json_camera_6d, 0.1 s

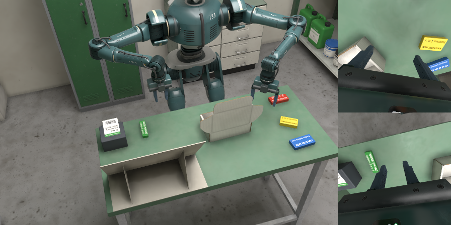R -39 -72 1698, 7 71 70, 96 -24 14, 40. L 467 -58 1703, 3 78 62, 89 26 -38, 99. Base. Camera 2122, -6 -71 -70
{"right": {"position": [-0.039, -0.072, 1.698], "rotation": [-0.270, -0.657, 0.704, 0.960, -0.240, 0.145], "gripper": 0.040}, "left": {"position": [0.467, -0.058, 1.703], "rotation": [0.459, -0.562, 0.688, 0.888, 0.264, -0.377], "gripper": 0.099}, "base": [0.000, 0.000, 0.000]}

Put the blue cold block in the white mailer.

{"right": {"position": [-0.039, -0.071, 1.698], "rotation": [-0.271, -0.662, 0.699, 0.960, -0.236, 0.148], "gripper": 0.040}, "left": {"position": [0.485, -0.059, 1.706], "rotation": [0.599, -0.528, 0.602, 0.800, 0.364, -0.477], "gripper": 0.099}, "base": [0.000, 0.000, 0.000]}
